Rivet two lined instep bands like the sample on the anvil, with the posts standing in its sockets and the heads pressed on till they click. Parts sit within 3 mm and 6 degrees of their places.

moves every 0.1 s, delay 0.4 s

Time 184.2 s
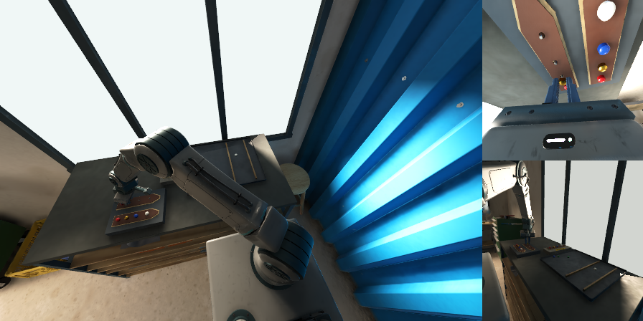C550 R365681332459591500499500400015e455572312

R501504500
hold
hold
hold
R501504500500500499510
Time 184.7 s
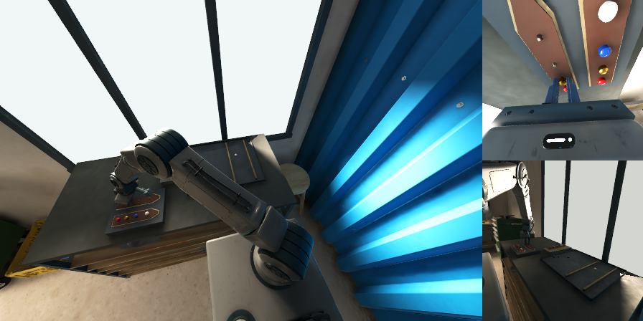C550 R365683332459591500499500400015e454573312

R501504500500500499508
hold
R500499501
R501498501500500497500
R500497501499500491500
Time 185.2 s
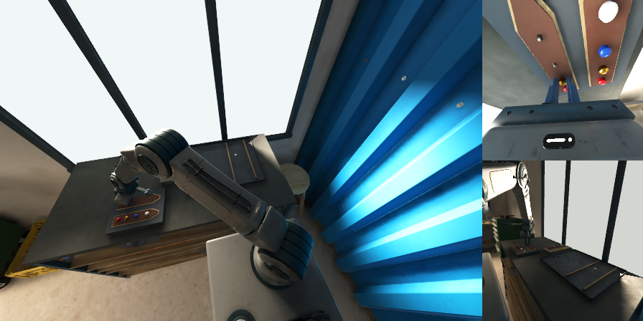C550 R365683332459591500499500400020e454573312

R499496499499500487500
R499496499500500486500
R500496499500500485500
R500496500500500485500
R500497500500500485500
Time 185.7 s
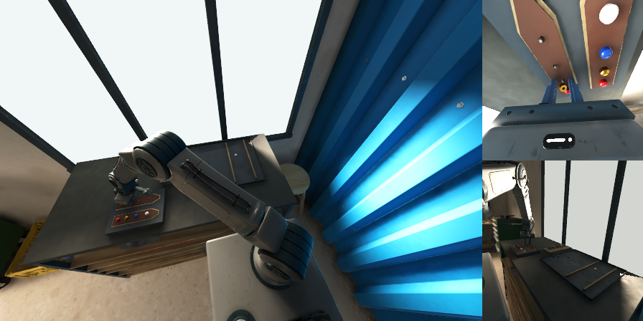C550 R365683332464593500499500400023e453574311

R500497501500500485500
R500497501500500488500
R501498500
R501498500
hold
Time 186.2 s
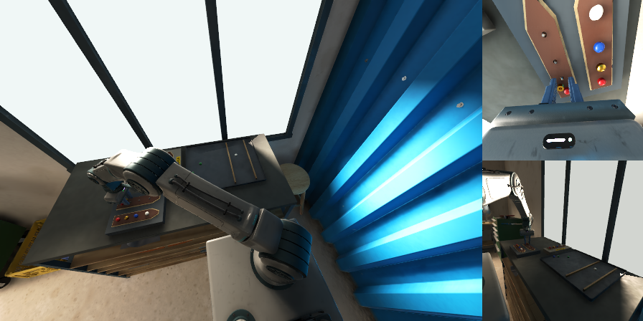C550 R365681332490599500499500400023e446584305

R500500500500500500477
R500500500
hold
hold
hold
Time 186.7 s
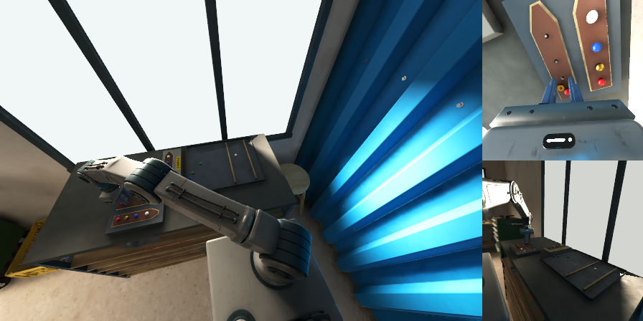C550 R365680332500600500499500400023e443591304

hold
R501503500
R500506500
R500509500
R500510500
R500508499
R500505499
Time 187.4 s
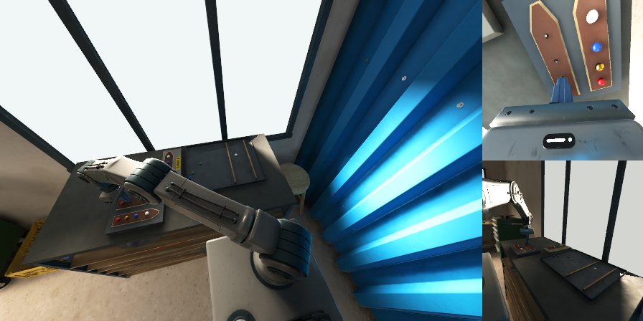C550 R365681332500600500499500400000e443591304

R500505499
R500506499
R500507499
hold
R500503499
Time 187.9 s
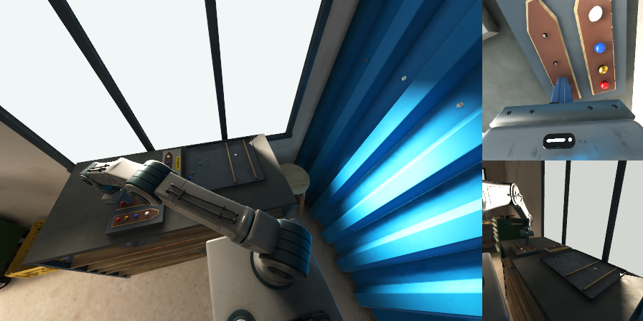C550 R365684332500600500499500400000e442593304

R500498499
R500496499
hold
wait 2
R501493502
R501485501500500501500
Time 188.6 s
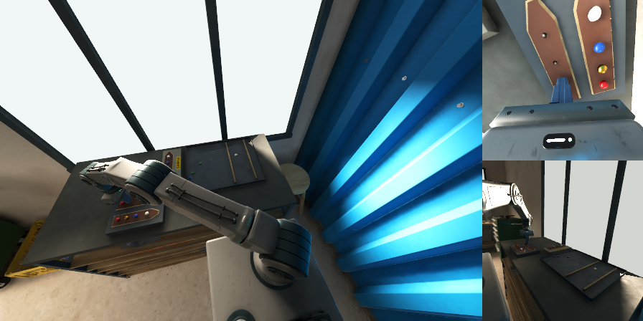C550 R365684332501600500499500400000e442593304

R500473501500501504500
R498465500500500508540
R492460501500500513540
R486463500500500516540
R480476500500500514516
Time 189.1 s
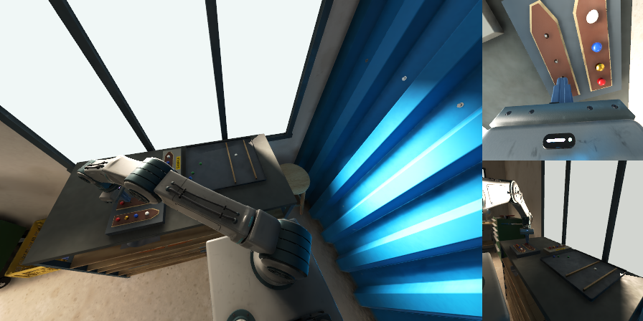C550 R365679332499600500499500400000e443591304

R479490501500500510500
R484500500500500505500
R491501500
hold
R499500499
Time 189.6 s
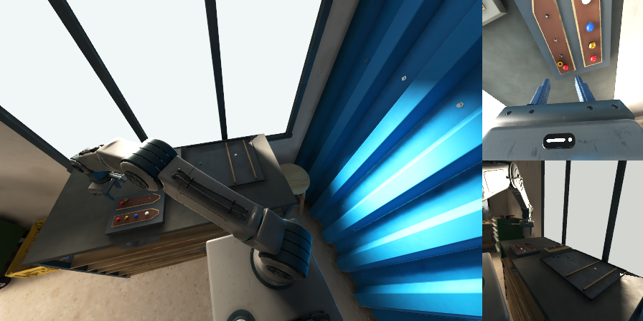C550 R359663332477597500499500400050e449574305

hold
hold
R502502501500497502474
R504505502500494505500
R506510503499490507500
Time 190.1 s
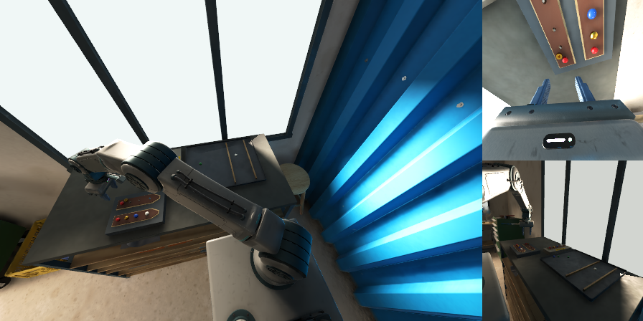C550 R355663332475597500499500400050e449577305

R507513502499487509500
R507516502499485510500
R506516501498485510500
R505516501498486510500
R504516500497486510500
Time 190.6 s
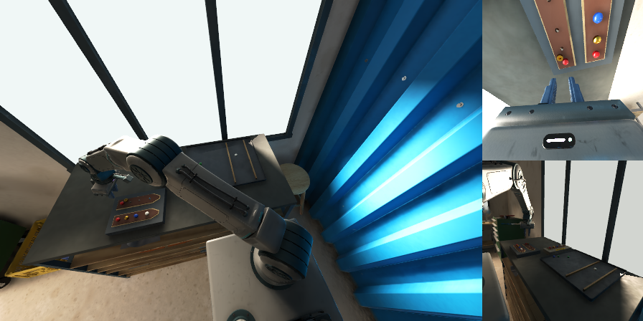C550 R357666333468595496509499400024e451575308

R503515500496485509500
R502514500496485509500e512522529
R500511501497489507500
R500507500498493505500
R500504500499496503500
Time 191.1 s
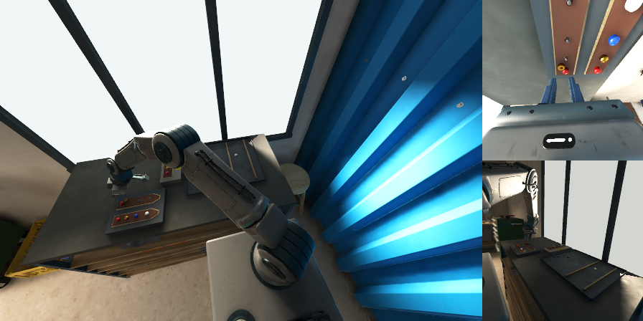C550 R359675333454587483535500406024e459577322

R501503500
hold
hold
hold
R500504501
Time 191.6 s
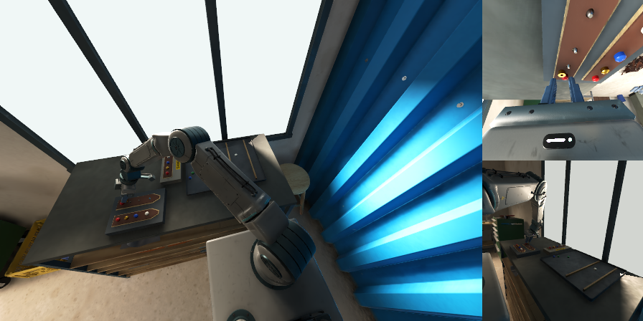C550 R360679333450582472549500413024e463585332

R501508501
R501510501
R500508500
R500505500
R500503500
hold
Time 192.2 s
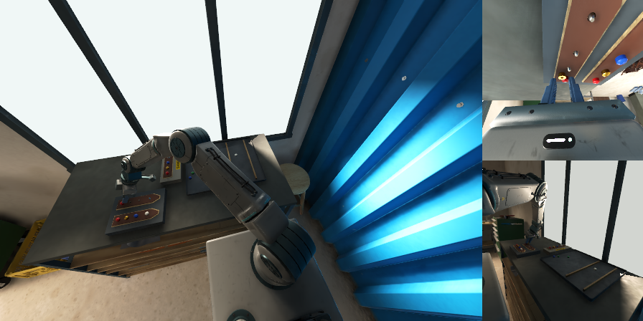C550 R360681333450582472549500413024e463587333

hold
hold
R500500500500500500476
hold
hold
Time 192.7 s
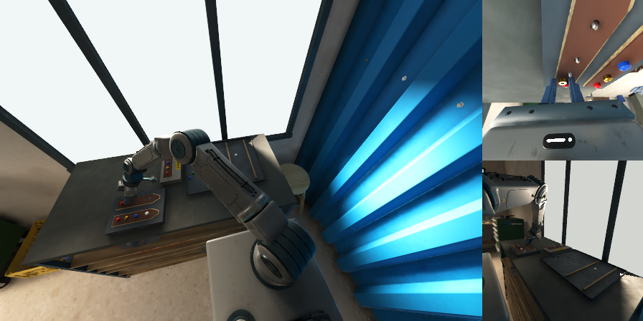C550 R360683333450582472549500413024e462588333

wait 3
R500493500
R502487499500501499500
R511483503502505496500
R523485507504509491500
R537489513506515485500
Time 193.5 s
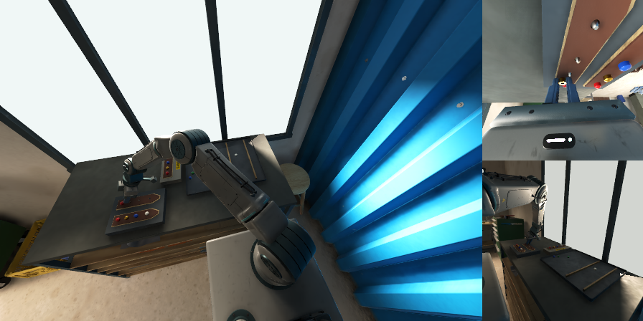C550 R360683333450582472549500413014e462589333

R547494516507519480500
R552498518506522478500
R553499519505523477500
R553500519503523476500
R552500518501522475500
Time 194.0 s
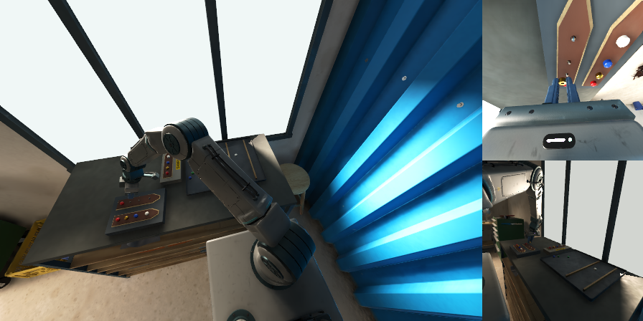C550 R371677337459590485534499406014e464575327

R553501518499522475500
R553501519497522476500
R553501518495522477500
R553501518493523477500
R553500518492523477500
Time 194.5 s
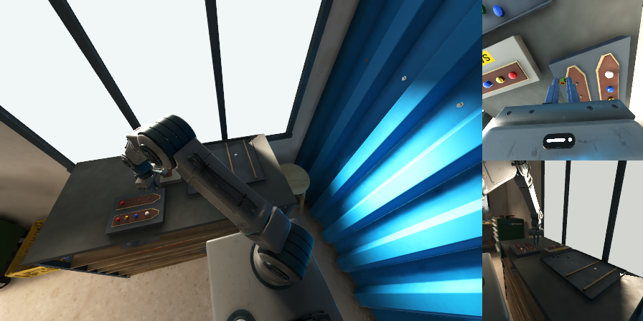C550 R397676347496600499495499400014e460564312

R553500518490522478500
R553500518488522480500
R552501518486522481500
R552505518485522482500e510537536
R550510517484521483500
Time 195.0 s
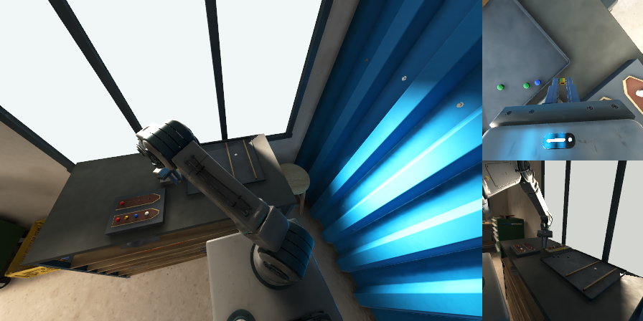C550 R424676356533593483455500411014e459570316

R542517514486518487500
R533523511490513491500
R519524506495507495500
R508522502
R502517500
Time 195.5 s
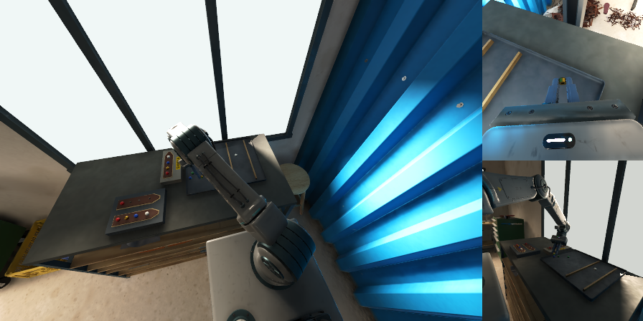C550 R450679366546571447425500434014e463587334

R501512500
R500507501500500501500
R500505500
hold
hold
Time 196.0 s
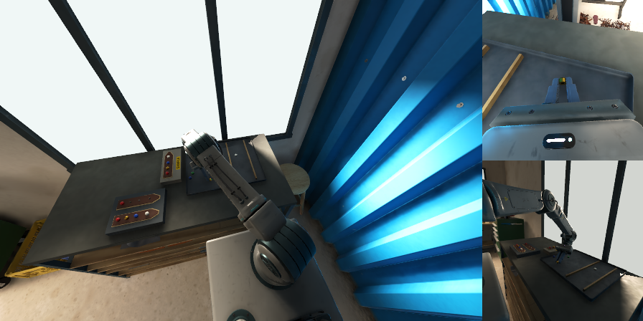C550 R457690368546564438419500441014e467601342

hold
R500500501500500500512
hold
R501500500
hold
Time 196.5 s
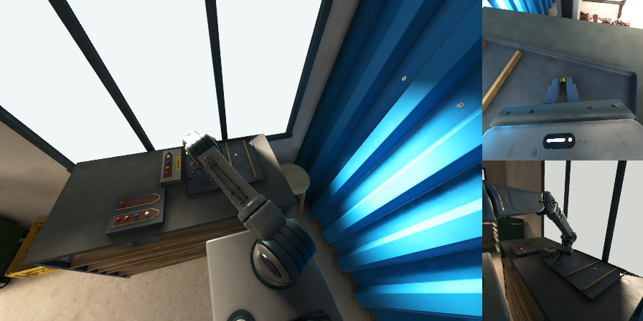C550 R457691368545564438419500441014e467603343

hold
hold
hold
R500499500
R500498500501500501500
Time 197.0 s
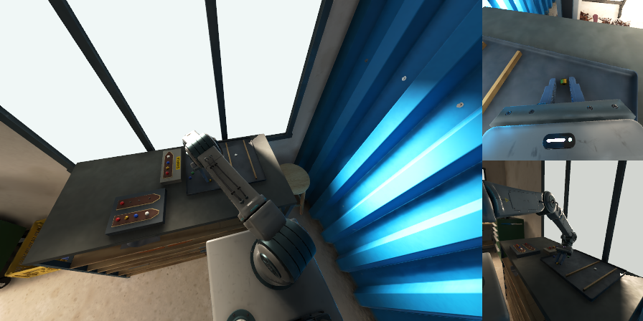C550 R457691368545564438419500441026e467603343

R500497500506500504500
R500497500513500509500
R500495500522500516500
R499495500529500521500
R498496500533500523500
R498500501533500523500
R499504501532500523500
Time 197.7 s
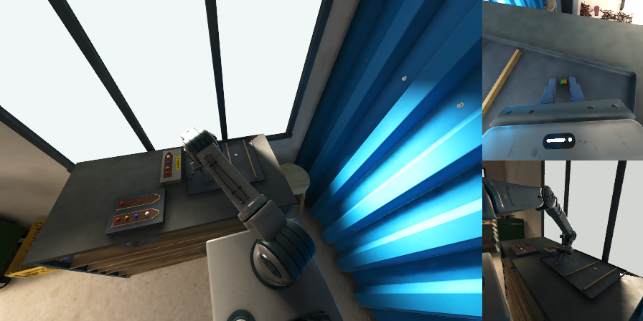C550 R457691368542569441419500441026e467595340

R500505501532500523500
R501504500531500521500
R501503501529500520500
R501503501525500517500
R501501502519500514500
